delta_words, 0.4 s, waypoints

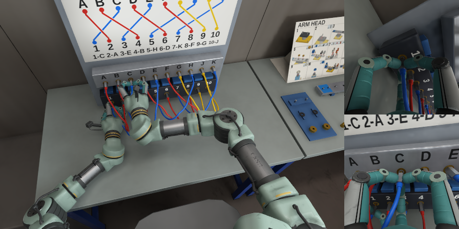R -141 655 598, -27 4 96, 79 58 20, 9, tips 0 -15 131, 10 4 131, -11 4 131. L -241 779 575, -18 7 98, -10 -99 5, 9, tips 0 14 132, 10 -4 132, -12 -6 133. Base. Camera 1698, 3 82 57, 100 -3 0

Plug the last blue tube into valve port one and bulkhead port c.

R left 3 away 16 tipaway 0 close 9t500511493i489492490m512490490 L left 4 down 1 away 16 tipaway 0 close 9t500492495i488505492m512506492 B500500500
